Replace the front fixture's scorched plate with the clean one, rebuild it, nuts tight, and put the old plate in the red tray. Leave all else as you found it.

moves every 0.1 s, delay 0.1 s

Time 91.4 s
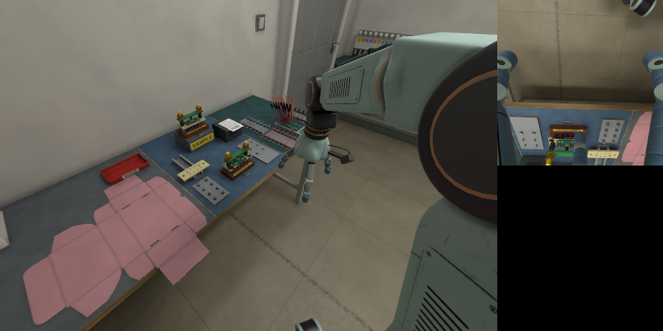C542 R537604358500600499406500465142t500418647i571541647m429541647e541513276

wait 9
R499499499500502500500t500501500i499500500m501500500
R495495495500515500500t500512500i490494500m510494500
R489489490500528500500
R480484483500534500500t500511500i491495500m509495500
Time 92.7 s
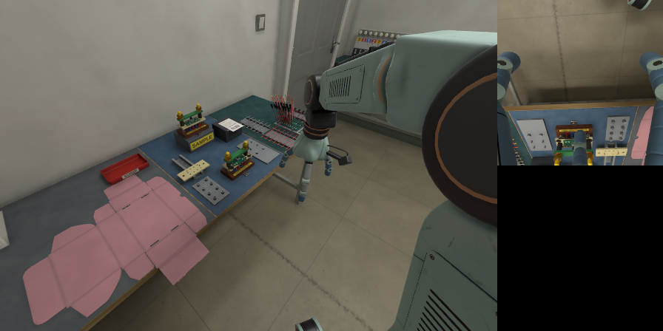C542 R536603356500600499402500479135t500425647i565538647m435538647e541512275

R473481476500535500500t500507499i491495499m509495499
R468482471500535501500t500506500i491495500m509495500
R466485470500535501500t500505500i491495500m509495500
R464489469500535501500t500506500i490494500m510494500
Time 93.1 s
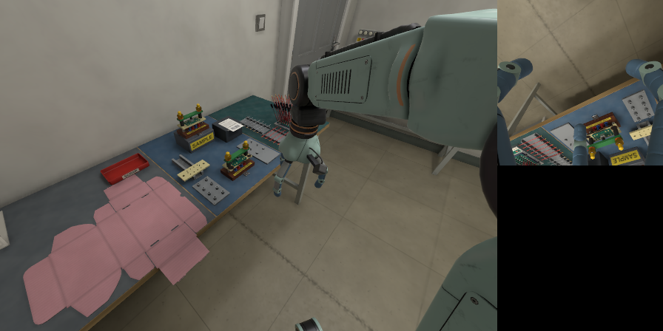C542 R524595346500600500405500530111t500435647i554531647m446531647e541510265

R463492468499535501500t500507500i490494500m510494500
R464496468499536501500t500508500i490494500m510494500
R467498471499536501500t500508500i490494499m510494499
R475500478499535501500t500508500i490494495m510494495
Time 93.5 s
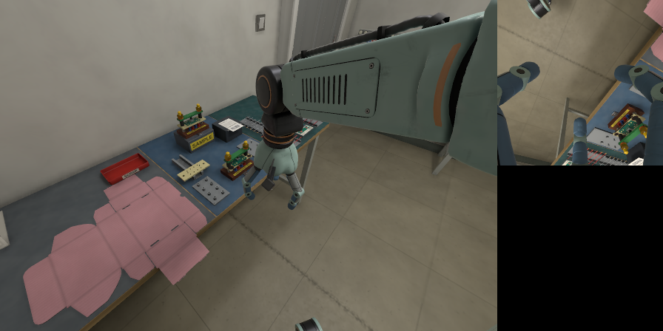C542 R509592332500600500433500574088t500443647i543525647m457525647e544508256

R482500485499533501500t500508500i490494491m510494491
R491500493500521501500t500508500i489493487m511494487
R497500498t500511495i490494490m510494490
Rt500512491i490495494m510495494
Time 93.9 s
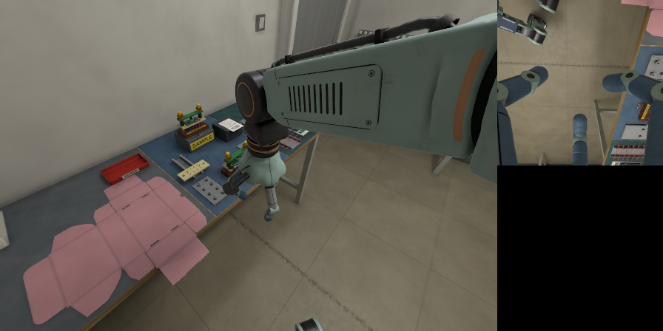C542 R503592326500600501465499594061t500453647i530517636m470517636e546508254

Rt500512489i492496498m508496498
Rt500513490
Rt500510494
Rt500507497m501499500 B502499501
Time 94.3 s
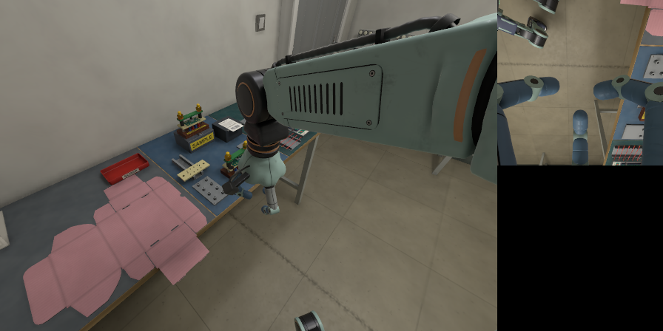C542 R502592326500600500465500594037t500469635i521512633m479512633e546508254

Rt500505499 B506496505
Rt500499502i497498499m503498499 B513491511
Rt500503499i487493492m513492492 B521485517
Rt500502499i501500500m499500500 B528481522
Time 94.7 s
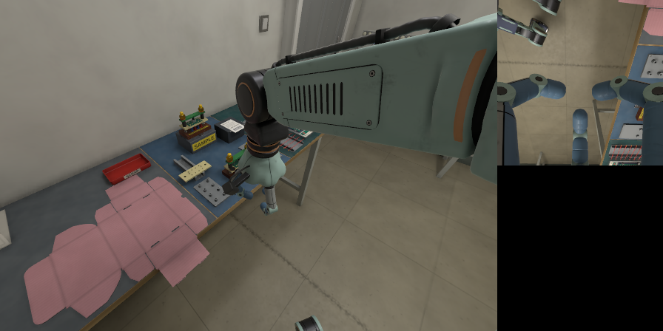C541 R503592327500600501465499594031t500473634i519511632m481511632e546508253

B535477526
Ri507504504m493504504 B540474530
B544471534
B548469537
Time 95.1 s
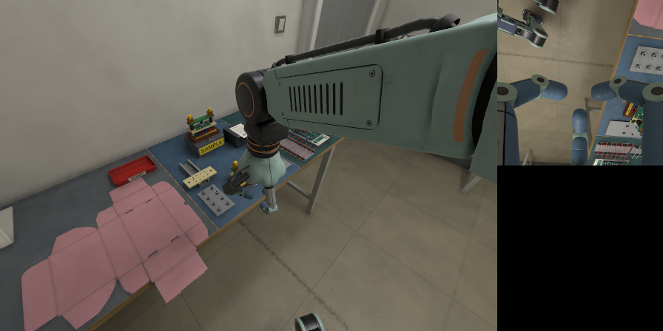C542 R502592326500600501465499594030t500476632i520511632m480511632e546508251

B552467540
B553466541
B555465543
B554465542
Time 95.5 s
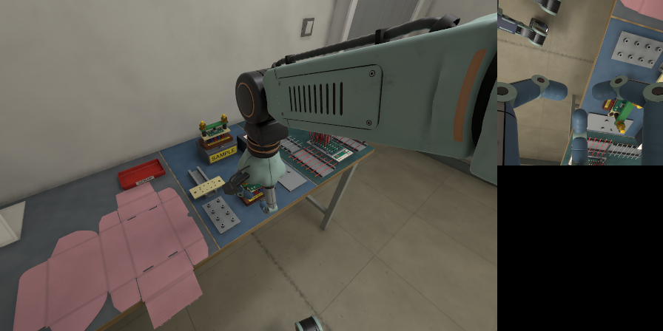C542 R502592326500600500465500594031t500476632i520512632m480511633e545508251

B554465542
B552467540
B549469538
B544471534
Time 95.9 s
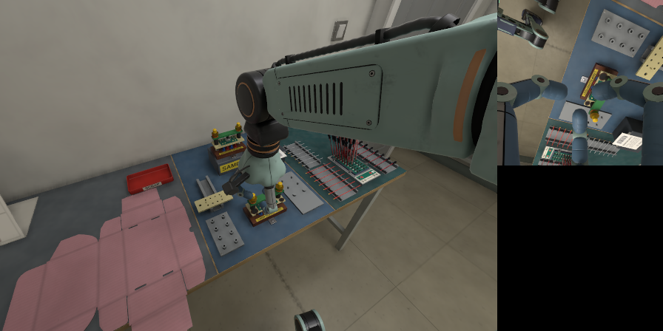C542 R502592326500600500465500594031t500476632i520512632m480511633e545508251

B541473532
B535477527
B529481523
B521486517
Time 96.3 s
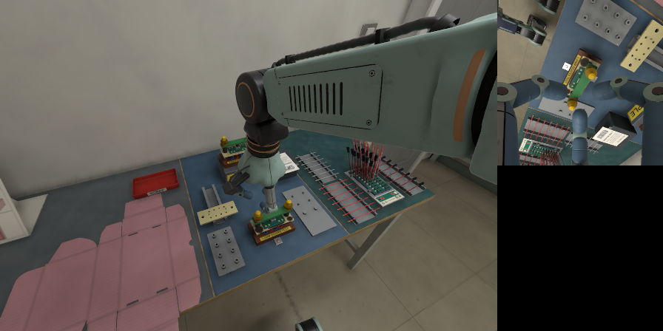C542 R502592326500600500465500594031t500476632i520512632m480511633e546508252

B515490512
B508494506
hold
hold
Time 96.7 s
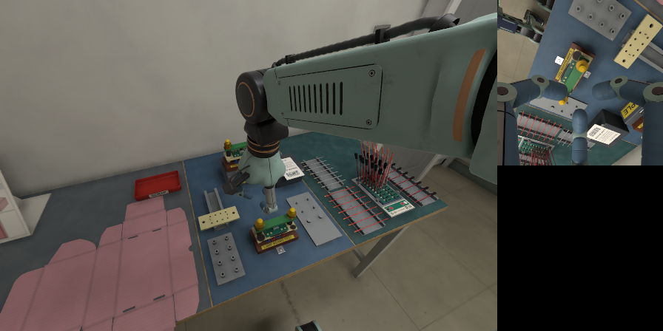C542 R502592326500600500465500594031t500476632i520512632m480511633e546508253

hold
hold
hold
R502506505
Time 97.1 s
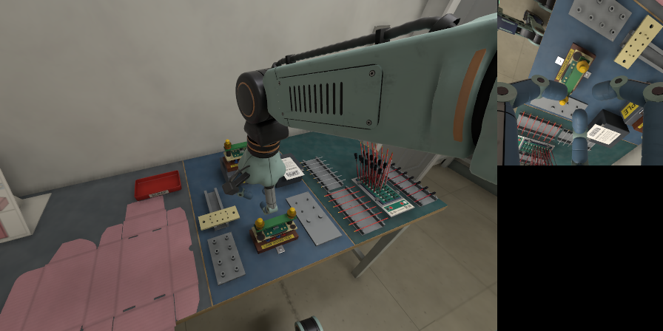C542 R502592326500600500465500594031t500476632i520512632m480511633e546508254

R504514510
R504527511500499500500
R503538508
R502543504
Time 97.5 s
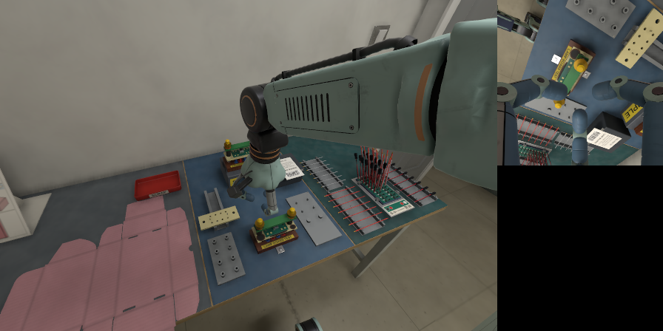C542 R504601330500600500464500593031t500476632i520512632m480511633e544508257

R501541502
R500532501500499500500
R500522501
R500511500
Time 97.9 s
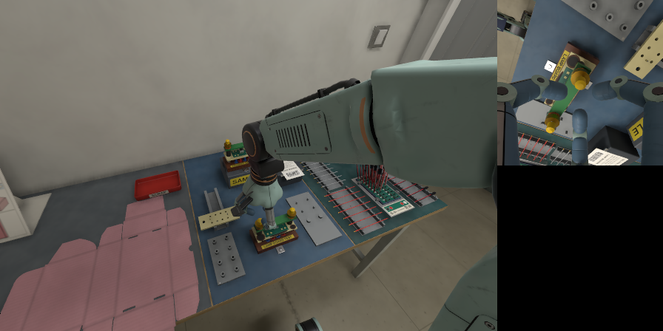C542 R504617331500600500463500593031t500476632i520512632m480511633e540510264

R500503500
hold
hold
R500503500t500503499i497498498m503498498
R500507499t500511495i487493492m513493492
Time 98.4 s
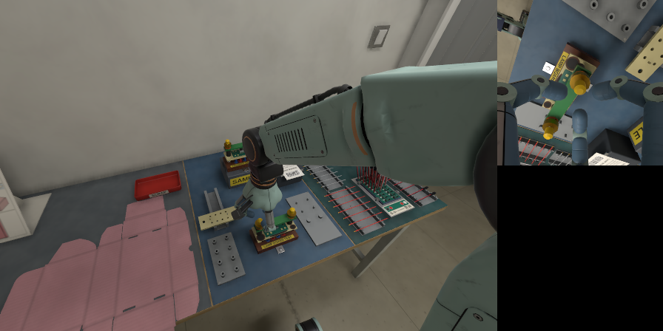C542 R504618331500600500463500593031t500476632i520512632m480511633e540510266

R500510500t500504499i495497498m505497498
R499511500t500511494i487492491m514492491
R500510500t500499502i500500502m500500502
R500508500t500506498i492495496m509495496
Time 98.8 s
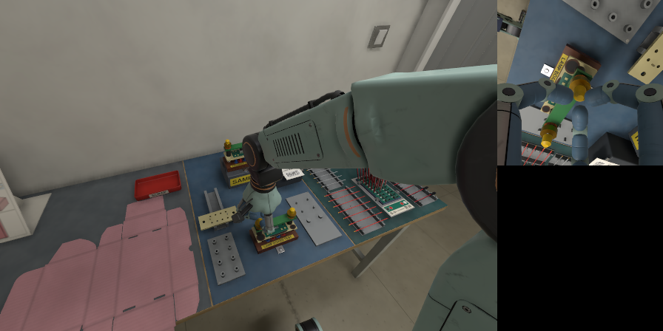C542 R504622331500600500463500593013t500484629i512507628m488507628e539511268

R500506500t500494505i508505507m492505507
R500507500t500493506i509506508m491506508
Rt500492507i511507509m489507509
Rt500497502i507505506m493505506
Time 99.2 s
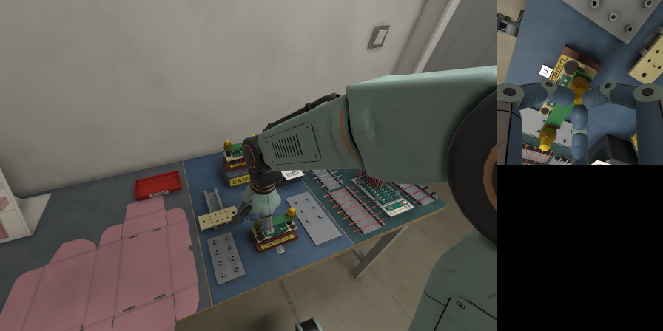C542 R504623331500600500463500593015t500483631i513507629m487507629e538511268

Rt500501499i501500500m499501500
Ri498499498m502499498
Rt500507499i493496498m507496498
Rt500505500i494497499
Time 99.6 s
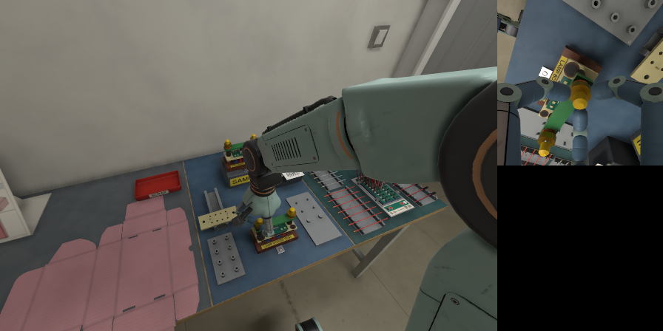C542 R504625331500600500463500593025t500480633i518511634m482511634e538511269

Rt500504500
Rt500503500i495497500m505497500
Rt500498500i496497500m505497500
Ri498499500
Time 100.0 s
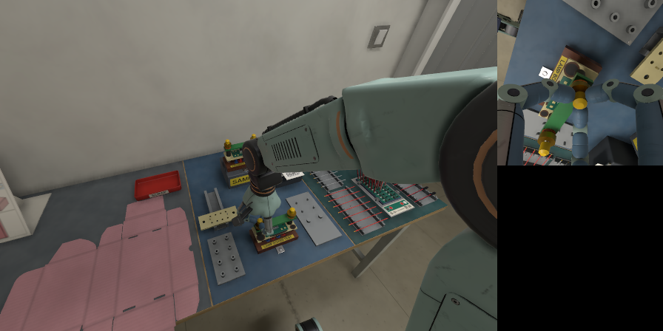C542 R504625331500600500463500593013t500485633i513507633m488507633e538511269

Rt500507495i491495492m509495492
Rt500515490i482490484m517490483
Rt500516489i481489482m519489481
R500497500t500512492i483490485m517491485
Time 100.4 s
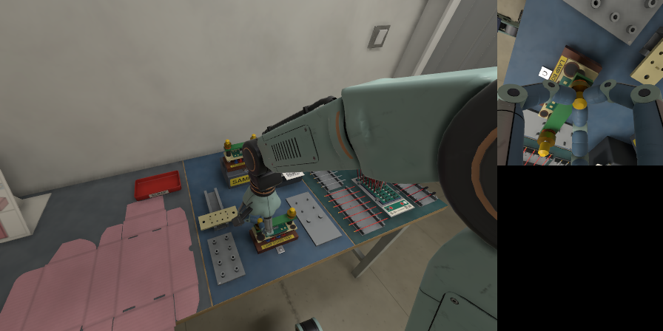C542 R504625331500600500463500593009t500487631i511506632m490506632e538511269

R500495500t500512492
R500494500t500513491i482490484m518490484
R500493499t500515490i480489482m520489482
R500495500t500515489i479488481
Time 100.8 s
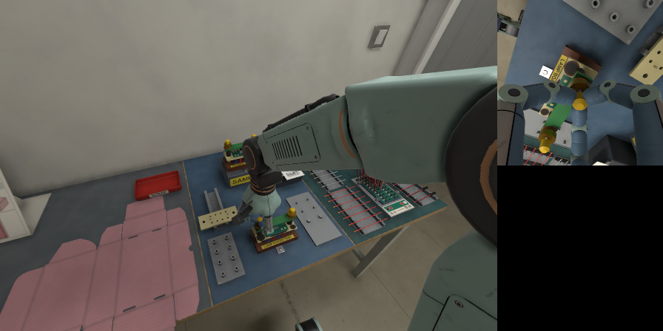C542 R504623331500600500463500593008t500487631i511506631m490504631e538511268

R500496500
R500496500m520491483
R500496500
hold
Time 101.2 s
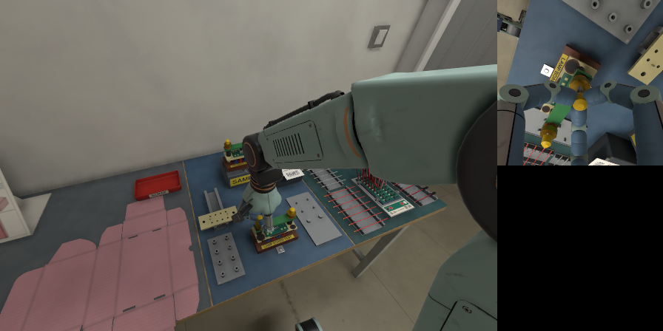C542 R504622331500600500463500593007t500488631i510507631m490504631e539510267

hold
hold
R500492500t500511492i484490486m517495488
R500484501t500508494i488492490m513497492
R498484509t500506496i490493493m511499494
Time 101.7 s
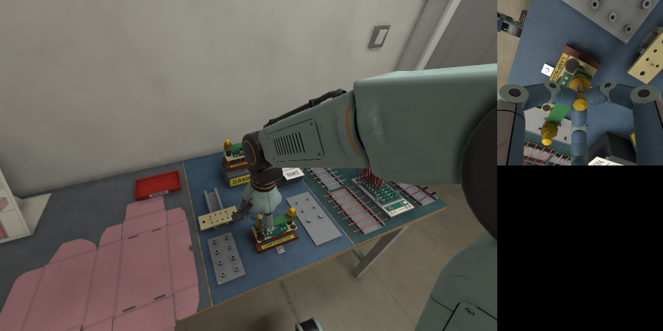C542 R504620331500600500463500593007t500488631i510507631m490504631e539510266

R497488520t500505497i492494494m508499496
R495493535t500504498i492495495m507499497
R494498545t500503498i493496495m506499497
R494500549
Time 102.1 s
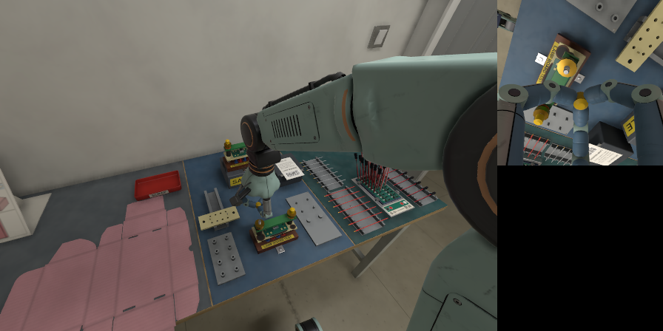C542 R503614339500600500463500593009t500487631i512507632m491507632e538511270

R494502549i493496496m506499497
R494506549t500503498i493497496m505499497
R494512547
R494520541i494497496
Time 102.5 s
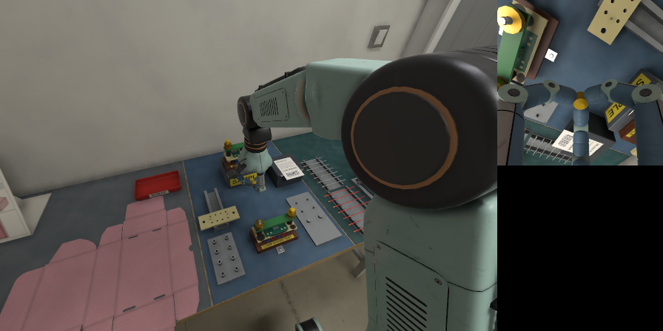C542 R500615358500600499463501593010t500487631i512507632m490507632e531519287

R495529533
R497539523
R499545513t500502498m505499497
R499547506
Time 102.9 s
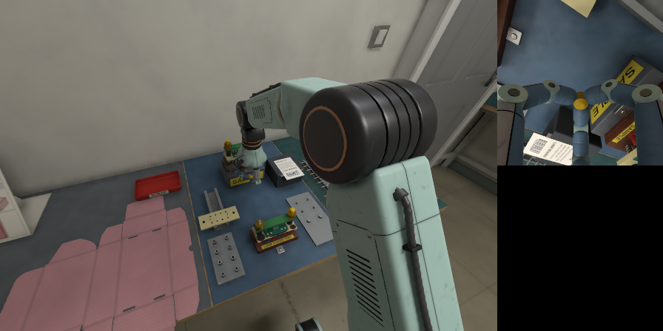C542 R498628375500600499463501593010t500487631i512507632m490507633e527530301

R499546502501500500500i494497496
R500538500
R500526499
R500515499
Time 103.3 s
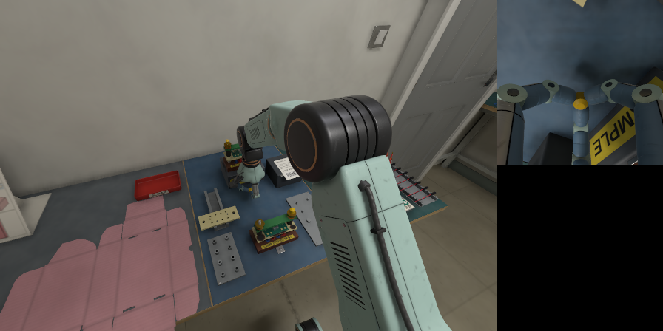C542 R497646377500600500463500593010t500487631i512507632m490507632e524537308

R500507499
R500503500
R500502500
hold
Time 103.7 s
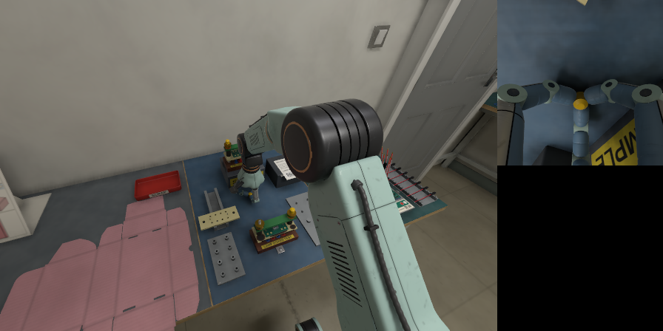C542 R497651377500600500463500593010t500487631i512507632m490507632e523538310

hold
hold
Rt500501500i497499499m502499499
R500499500t500501500i499500500m501500500
Rt500498500i502501500m498501500
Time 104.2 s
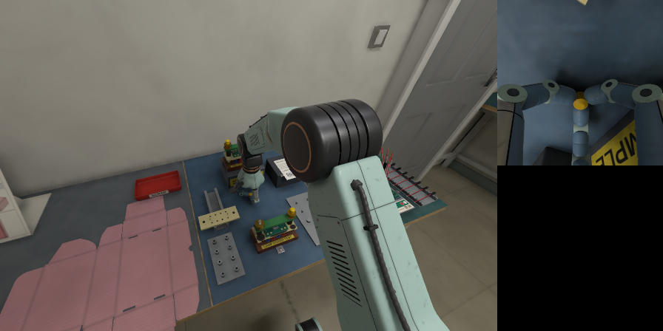C542 R497651377500600500463500593011t500486631i512507632m490507633e523538310

Rt500496500i504502500m497502500
Rt500490500i508504499m490506499
R500499500i508504500m491505500
R500495500t500494501i505503500m493503500
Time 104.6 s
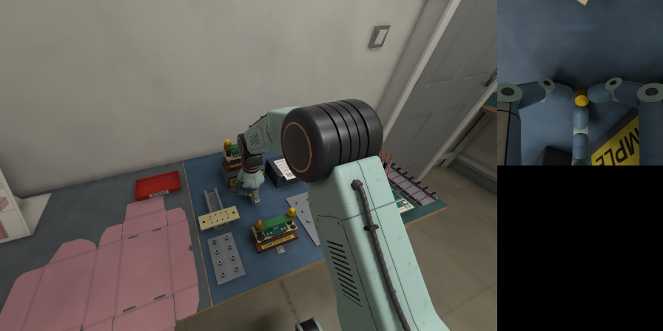C542 R497651377500600500463500593023t500480632i517510632m484510632e523538310

R500491500
R500485500t500500501
R500478500
R502467498
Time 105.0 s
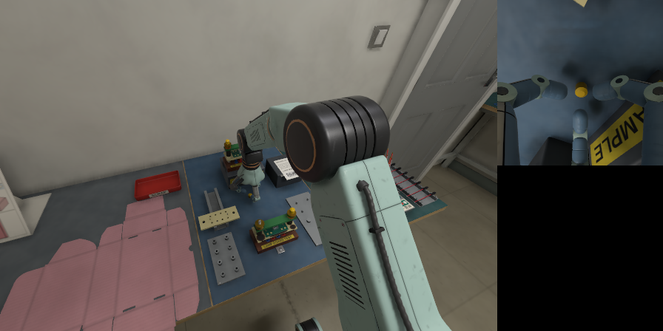C542 R497646377500600500463500593031t500476633i520512633m480512633e524537308

R504457496
R507454491
R511457486
R516465480
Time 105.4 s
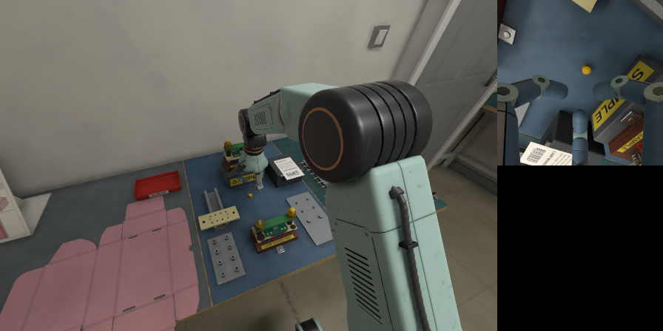C542 R500628374500600501463499593031t500477633i520512633m480512633e527529301

R521474475
R526482469
R529489465
R531495463
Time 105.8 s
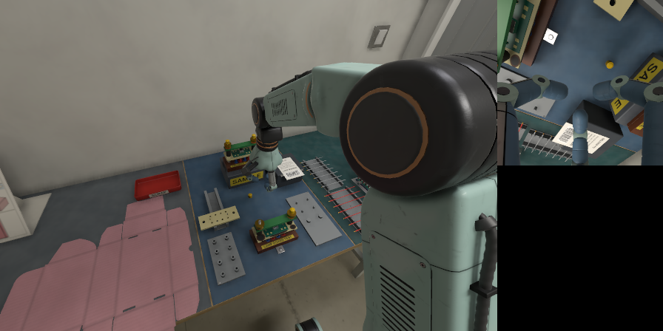C542 R510618362499600501463499593031t500477633i520512633m480512633e533519288

R531499463
R530500464
R528500467
R522503475
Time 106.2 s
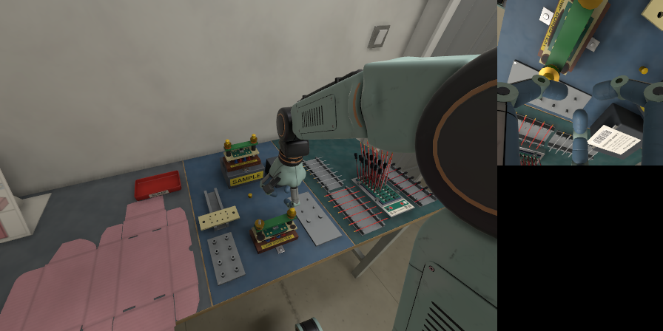C542 R523617347499600501463499593031t500477633i520512633m480512633e539512274

R514505483
R506504492
hold
hold
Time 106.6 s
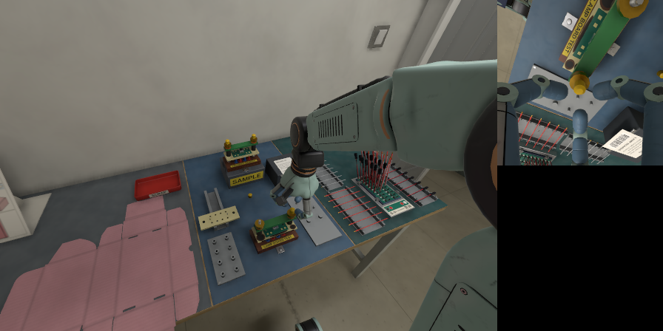C542 R528618340499600500463499593031t500477633i520512633m480512633e541510267

hold
R500504500t500501499i499499499m502499499
R500508500t500503499i496497498m504497498
R500510500t500501500i499499500m501499500
